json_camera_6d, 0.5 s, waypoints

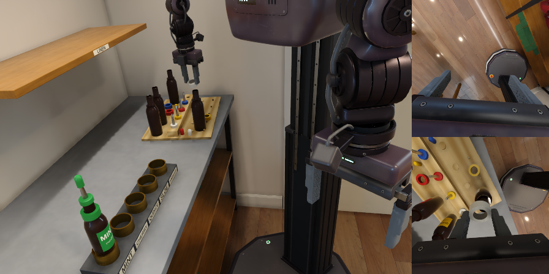R -56 -225 1238, 14 84 53, 83 19 -52, 41. L 207 111 452, 12 86 49, -61 -33 72, 110. Base. Camera 637, -11 -86 -49
{"right": {"position": [-0.056, -0.225, 1.238], "rotation": [0.535, -0.513, 0.671, 0.833, 0.190, -0.519], "gripper": 0.041}, "left": {"position": [0.207, 0.111, 0.452], "rotation": [-0.785, 0.382, -0.487, -0.608, -0.330, 0.722], "gripper": 0.110}, "base": [0.000, 0.000, 0.000]}

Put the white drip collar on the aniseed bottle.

{"right": {"position": [-0.052, -0.210, 1.230], "rotation": [0.462, -0.554, 0.693, 0.873, 0.149, -0.463], "gripper": 0.031}, "left": {"position": [0.208, 0.110, 0.453], "rotation": [-0.785, 0.381, -0.488, -0.608, -0.330, 0.722], "gripper": 0.110}, "base": [0.000, 0.000, 0.000]}
